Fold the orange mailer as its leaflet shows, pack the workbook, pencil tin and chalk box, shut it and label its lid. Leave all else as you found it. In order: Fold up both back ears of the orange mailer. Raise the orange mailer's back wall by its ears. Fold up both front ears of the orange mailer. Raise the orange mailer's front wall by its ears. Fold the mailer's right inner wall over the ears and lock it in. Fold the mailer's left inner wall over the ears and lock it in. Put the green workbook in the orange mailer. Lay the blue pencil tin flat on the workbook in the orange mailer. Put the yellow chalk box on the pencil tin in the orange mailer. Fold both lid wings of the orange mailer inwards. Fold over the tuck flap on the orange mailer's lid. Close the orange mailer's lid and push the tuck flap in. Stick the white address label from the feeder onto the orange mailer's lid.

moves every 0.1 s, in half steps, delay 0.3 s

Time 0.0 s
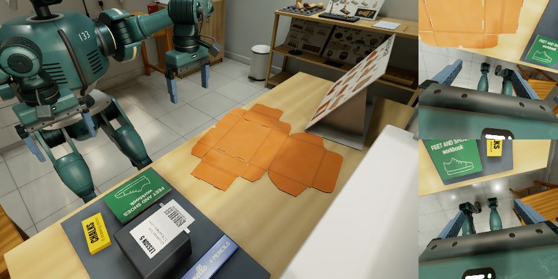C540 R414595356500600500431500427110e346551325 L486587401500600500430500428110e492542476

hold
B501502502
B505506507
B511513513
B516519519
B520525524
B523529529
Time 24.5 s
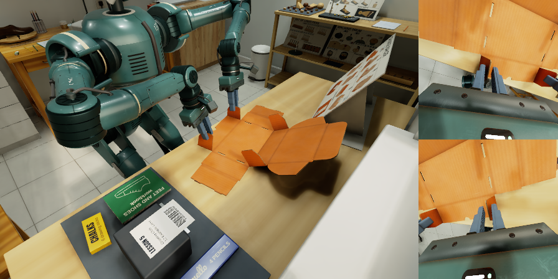C540 R498623399529596498446515417016e441562338 L524625440514596474446485417016e533552525

R498504494480502498500 L506504506506498480500
L502502502
hold
R500500500500500500487 L500500500500500500484
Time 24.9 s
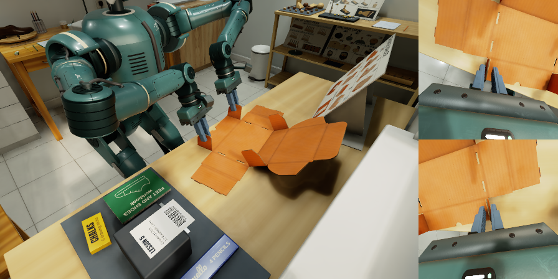C540 R497624397531593480446500416013e447559342 L525626442531593480446500416016e533548519

hold
hold
hold
hold
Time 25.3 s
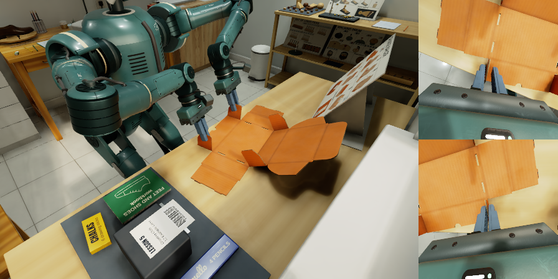C540 R497624397531593480446500416003e447559342 L525626442532593480446500416006e533548519

L500502500500500500500
R500500498500500502500 L502500500502500502500
R502498496506500510500 L504498498508500510500
R506496494512500518500 L508496496514500518500
R510496492516500526500 L512496494518500524500
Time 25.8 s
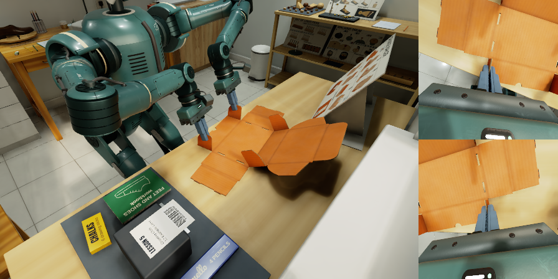C540 R497624397531593480446500416002e447559342 L525625441531593480445500416002e533548519

R512496492518500530500 L514496494520498528500
R510498492520500532500 L514498494522498530500
R510500492520500532500 L512500492522500530500
R510502490518500532500 L514502492522500530500
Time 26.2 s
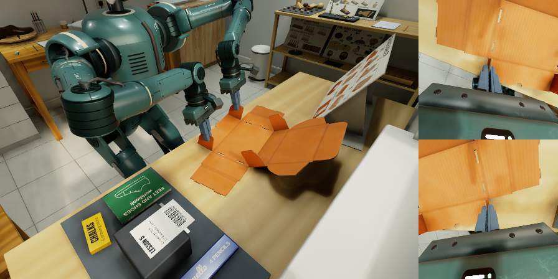C540 R499623396517598489446500416002e446559341 L527625440517598489445500416002e533548518

R512504490518500532500 L514504492520500530500
R512506490520500532500 L514506492520498530500e503514454
R512508492520500530500 L514510492522500528500
R510510492518500528500e528514520 L514512494520500526500
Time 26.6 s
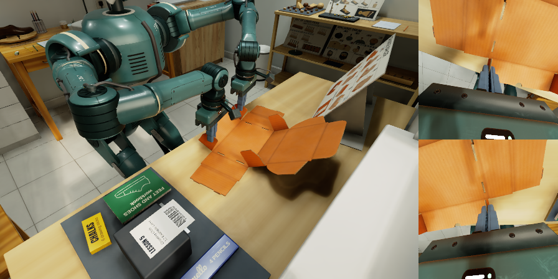C540 R502622394491599507446500416002e449562343 L530624438490599506445499416002e535551509

R510512492516500528500 L514516494518500524500
R508516492516500526500 L512520494518500524500
R508520492514500524500 L512524494516500520500
R512528492 L514532492
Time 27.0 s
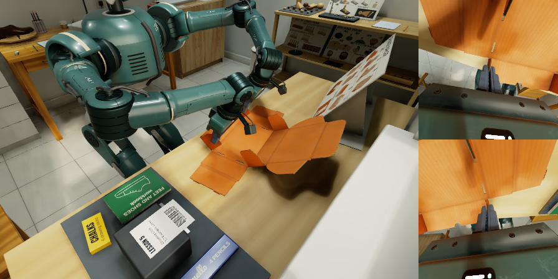C540 R504623392468592521446501416002e455566347 L533624437467592520446499416002e535556498

R514536488494500498500 L518540492498500494500
R518542486486500482500 L520546490490500482500
R518544486482500474500 L518548490486500476500
R514542488480500472500 L514544492484500472500
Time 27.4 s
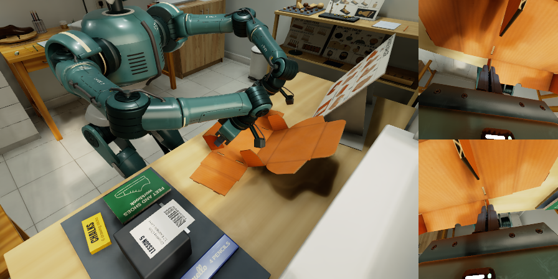C540 R507624391458587528446501416002e460569351 L535625435459587526446499416002e534560490

R512538492478500470500 L512540494482500470500
R510538492478500470500 L510538496478500468500
R508534492476500468500 L508536498478500468500
R504530494476500468500 L504532500480500470500e503486536
